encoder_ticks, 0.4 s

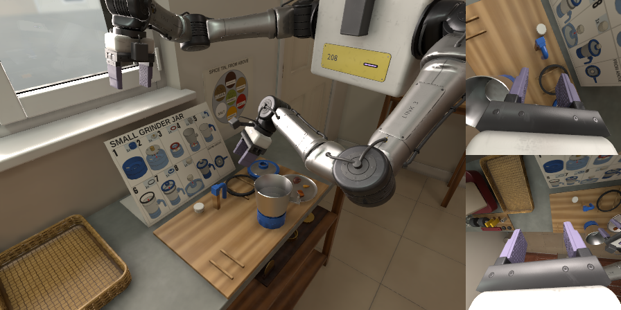R joints 82 32 -64 82 -108 101 117, 642 -210 460, 21 1 -98, -94 -29 -20, 66. L joints 52 6 -92 110 19 -90 -98, 381 -116 196, 52 -21 -83, -32 -95 4, 50. Torso joints 594. Base. Camera 776 465 645, -44 -72 -53, -84 54 -3
2985,2416,1317,2977,814,3202,3379,66,2635,2120,1005,3298,2261,1024,930,50,594,0,0,2048

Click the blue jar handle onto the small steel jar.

2985,2416,1317,2978,814,3202,3379,65,2627,1999,1091,3040,2269,950,1046,50,594,0,0,2048
